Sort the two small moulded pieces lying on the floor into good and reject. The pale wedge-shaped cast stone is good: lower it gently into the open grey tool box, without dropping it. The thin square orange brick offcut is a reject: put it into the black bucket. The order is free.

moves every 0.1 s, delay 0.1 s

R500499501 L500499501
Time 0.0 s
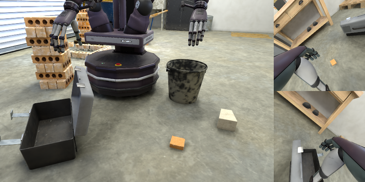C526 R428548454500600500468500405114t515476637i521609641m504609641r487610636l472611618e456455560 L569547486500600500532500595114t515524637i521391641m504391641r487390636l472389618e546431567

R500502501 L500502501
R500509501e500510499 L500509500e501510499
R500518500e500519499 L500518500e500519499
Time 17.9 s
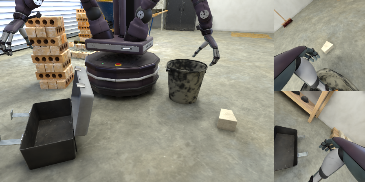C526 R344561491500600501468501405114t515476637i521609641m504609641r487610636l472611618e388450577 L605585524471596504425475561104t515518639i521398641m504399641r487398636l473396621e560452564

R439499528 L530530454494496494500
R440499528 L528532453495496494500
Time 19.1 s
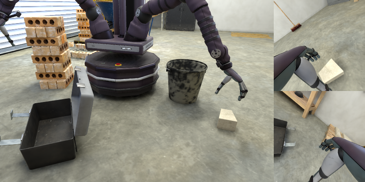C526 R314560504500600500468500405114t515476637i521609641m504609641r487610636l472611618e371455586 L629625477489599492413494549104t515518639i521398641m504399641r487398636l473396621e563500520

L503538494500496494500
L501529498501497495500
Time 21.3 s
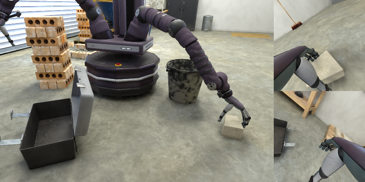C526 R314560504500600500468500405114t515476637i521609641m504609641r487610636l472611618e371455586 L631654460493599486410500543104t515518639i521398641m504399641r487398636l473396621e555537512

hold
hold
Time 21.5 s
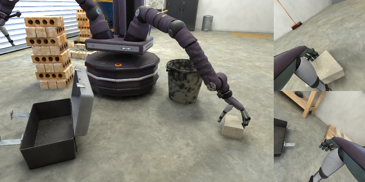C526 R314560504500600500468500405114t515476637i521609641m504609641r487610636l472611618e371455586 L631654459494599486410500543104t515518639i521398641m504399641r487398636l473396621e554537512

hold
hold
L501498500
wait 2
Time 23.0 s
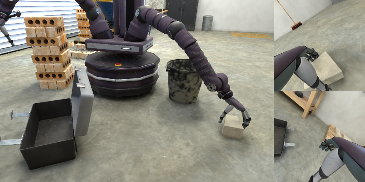C526 R314560504500600500468500405114t515476637i521609641m504609641r487610636l472611618e371455586 L631653458494599486410500543096t515513640i521402641m504403641r487402636l473400621e554538512

Lt500489500i500512500m500512500r500512500l500510499
L500499500t500488500i500499500m500512500r500512500l500511500
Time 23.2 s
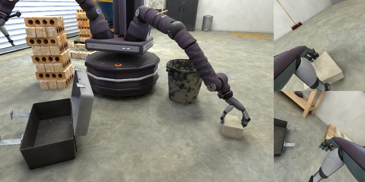C526 R314560504500600500468500405114t515476637i521609641m504609641r487610636l472611618e371455586 L631653458494599486410501543078t515503640i521408641m504412641r487413636l473409621e554538512

Lt500498501i500501500m500500499r500502500l500503500
Lt501488501i500508500m500502499
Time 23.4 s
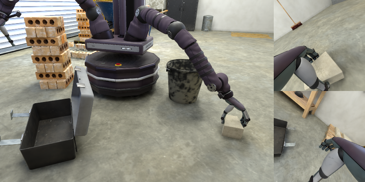C526 R314560504500600500468500405114t515476637i521609641m504609641r487610636l472611618e371455586 L631653458494599486410500543077t515502640i521408641m504412641r487416636l473414621e554538512

Lt501476499i499515499m500505498r500497500
Lt501472499i499517499m500508499r500501500
Lr500503499
Lt501472498i500519499m500510499r500504499l500501500
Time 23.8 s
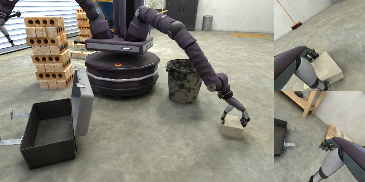C526 R314560504500600500468500405114t515476637i521609641m504609641r487610636l472611618e371455586 L631653458494599486410500543074t515500640i521409641m504413640r487416636l473413621e554538512

Lm500511499r500504500
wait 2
Lm500510498r500509500l499511501
Ll497511501
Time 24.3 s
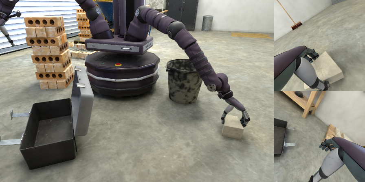C526 R314560504500600500468500405114t515476637i521609641m504609641r487610636l472611618e371455586 L631653458494599486410500543074t515500640i521409641m504413641r487417636l473414621e554538512

Ll497510501
Lt501471498r500507500l498509500
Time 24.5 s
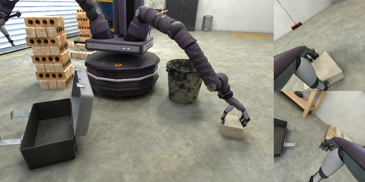C526 R314560504500600500468500405114t515476637i521609641m504609641r487610636l472611618e371455586 L631653458494599486410501543074t515501640i521410641m504413640r487418637l470422622e554538512

Ll499510500
Lt501470498m501508499l499511499
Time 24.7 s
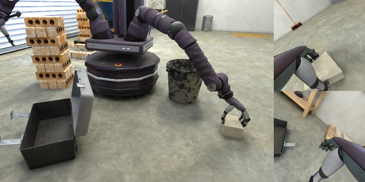C526 R314560504500600500468500405114t515476637i521609641m504609641r487610636l472611618e371455586 L632653458494599486410501543074t515501640i521410641m504414640r486419637l469425622e554538512

Li500517498l500511499
hold
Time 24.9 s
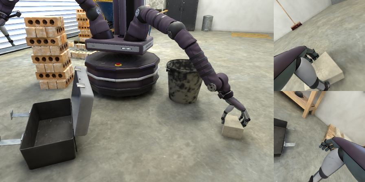C526 R314560504500600500468500405114t515476637i521609641m504609641r487610636l472611618e371455586 L632653458494599486410501544074t516502640i521411641m504414640r486420637l467426622e554538512

hold
L499498500
L499497500
hold
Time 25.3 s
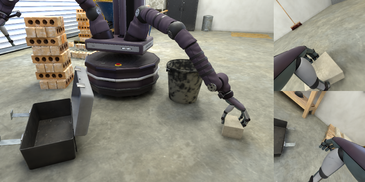C526 R314560504500600500468500405114t515476637i521609641m504609641r487610636l472611618e371455586 L632653458494599486410500544074t516502640i521411641m504415640r486420637l467427622e554538512

L499496500
L499495500
hold
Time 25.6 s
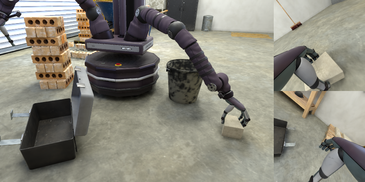C526 R314560504500600500468500405114t515476637i521609641m504609641r487610636l472611618e371455586 L632653458494599486410500543074t517502640i520411641m504415640r486420637l467428622e554538512

L499494500
L500493499
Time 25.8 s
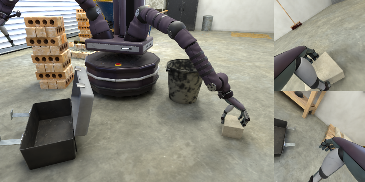C526 R314560504500600500468500405114t515476637i521609641m504609641r487610636l472611618e371455586 L631653458494599486410500543074t517502640i520411641m504415640r486421637l467428622e554538512

L500492499
L501490498
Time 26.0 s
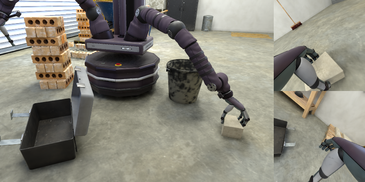C526 R314560504500600500468500405114t515476637i521609641m504609641r487610636l472611618e371455586 L631653458493599486410500543074t518503640i520411641m504415640r486421637l467428622e554537512

L501488499
L501485499
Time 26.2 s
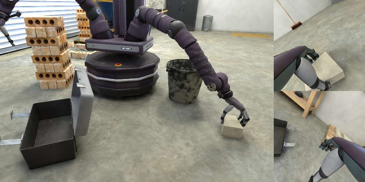C526 R314560504500600500468500405114t515476637i521609641m504609641r487610636l472611618e371455586 L631653458493599486410500543074t518503640i520411641m504415640r486421637l467429622e554537512

hold
L501490499
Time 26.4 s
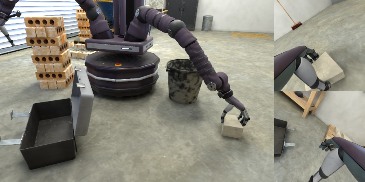C526 R314560504500600500468500405114t515476637i521609641m504609641r487610636l472611618e371455586 L631651458494599486410500543074t518503640i520411641m504415640r486421637l467429622e554535511

L501489500
hold
